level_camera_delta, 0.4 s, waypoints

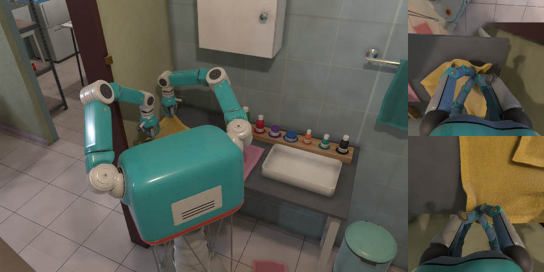R -207 927 1463, 3 100 1, -94 3 -34, 0, tips 0 4 120, 8 0 122, 0 12 119, -9 0 118. L -287 926 1281, 2 100 6, -93 4 -36, 0, tips 0 -2 120, 13 0 121, 0 -9 117, -7 0 121. Base. Camera 1020, -2 59 81, 100 3 0

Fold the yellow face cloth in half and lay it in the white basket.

R526413482501501500501t500514488i471500478m500480487r518500487 L526414481506502497500t500483486i472500480m500517490r527500478 B500500500
